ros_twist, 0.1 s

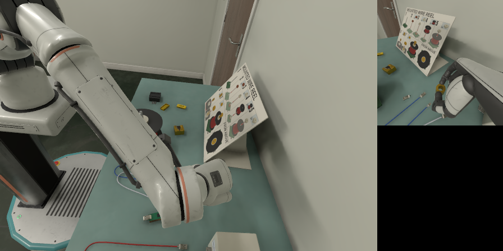R 689 -228 71, -18 41 -89, 92 40 0, 13, tips 24 41 155, 25 87 157, 9 64 89, -14 60 80, -31 59 72. Base. Camera 610 -549 574, 6 75 -66, 99 2 11

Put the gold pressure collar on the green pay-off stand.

twist: {linear: {x: -0.054, y: -0.055, z: 0.188}, angular: {x: 0.01, y: 0.01, z: -0.29}}
gripper: {position: 0.000}
thumb: {thumb_x: 0.000, thumb_y: 0.000, thumb_z: 0.000}
index: {index_x: 0.000, index_y: 0.000, index_z: 0.000}
middle: {middle_x: 0.000, middle_y: 0.000, middle_z: 0.000}
ring: {ring_x: 0.000, ring_y: 0.000, ring_z: 0.000}
little: {little_x: 0.000, little_y: 0.000, little_z: 0.000}
cmd_vel: {linear: {x: 0.000, y: 0.000}, angular: {z: 0.00}}
